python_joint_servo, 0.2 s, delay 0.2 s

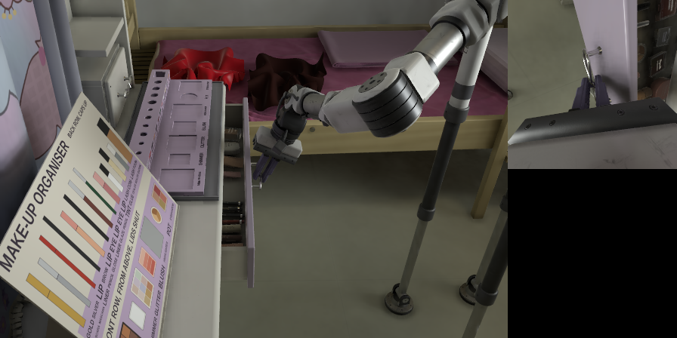R joints -42 75 127 117 149 67 2, 648 -120 39, 41 -2 -91, 90 -18 41, 11. Torso joints 664. Base. Camera 884 899 804, -17 -80 -58, -98 20 2
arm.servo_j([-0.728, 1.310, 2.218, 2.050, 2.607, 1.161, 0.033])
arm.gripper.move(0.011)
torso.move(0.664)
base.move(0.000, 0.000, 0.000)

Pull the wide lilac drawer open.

arm.servo_j([-0.724, 1.290, 2.302, 2.219, 2.575, 1.376, -0.051])
arm.gripper.move(0.007)
